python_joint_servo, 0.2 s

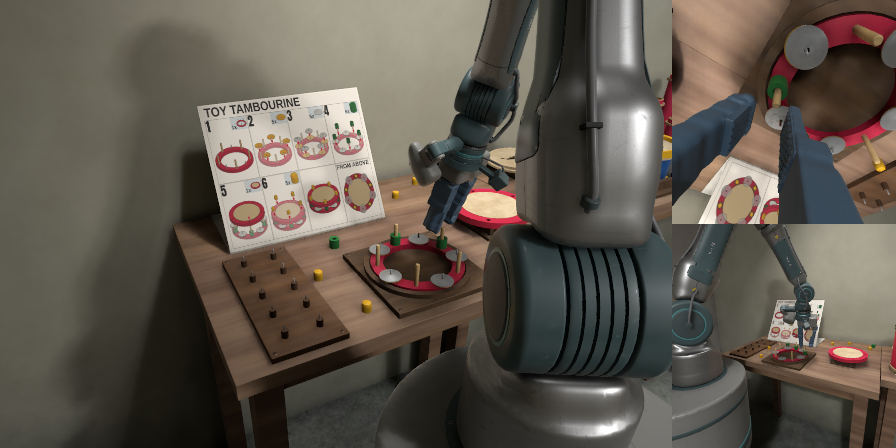R joints 20 20 128 29 27 -74, 470 -102 72, 21 16 -97, -47 88 4, 27. Torso joints 45. Camera -230 273 491, 85 -23 -48, -27 -96 -1
arm.servo_j([0.350, 0.353, 2.226, 0.512, 0.467, -1.288])
arm.gripper.move(0.027)
torso.move(0.045)

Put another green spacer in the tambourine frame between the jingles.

arm.servo_j([0.353, 0.318, 2.145, 0.397, 0.579, -1.160])
